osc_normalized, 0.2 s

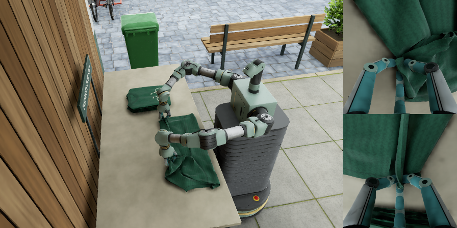R 565 -267 818, 4 -1 -100, 97 -26 4, 4, tips 0 -11 144, 8 5 144, -8 4 143. L 588 152 823, -14 -1 -99, -99 -10 14, 21, tips 0 19 146, 16 -9 146, -16 -9 146. Base. Camera 700 1183 2117, -10 -75 -65, -99 17 -4

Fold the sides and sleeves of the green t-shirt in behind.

[0.000, 0.000, 0.000, 0.000, 0.000, 0.000, 1.00, 0.000, 0.000, 0.000, 0.005, 0.006, 0.007, -0.005, 0.005, 0.006, -0.003, -0.003, 0.004, 0.000, 0.000, 0.000, 1.00, 0.000, -0.039, -0.018, -0.054, 0.027, -0.026, 0.055, 0.028, -0.026, 0.000, 0.000, 0.000]
